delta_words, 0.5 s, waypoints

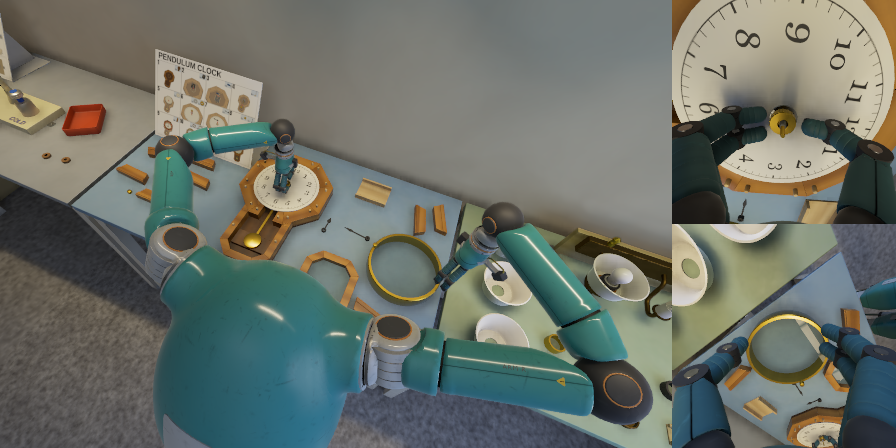R 355 709 352, -1 100 0, -81 0 -58, 80, tips 0 -49 145, 12 48 146, -12 48 146. L -114 860 757, -1 100 1, 29 -1 96, 34, tips 0 26 130, 12 -25 131, -12 -25 131. Base. Camera 907, 6 82 57, 100 -7 0

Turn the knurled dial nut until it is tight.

R right 0 close 1t500500500i500500500m500500500 L left 2 ccw 64 tipright 1 close 1t500500500i500500500m500500500 B500500500
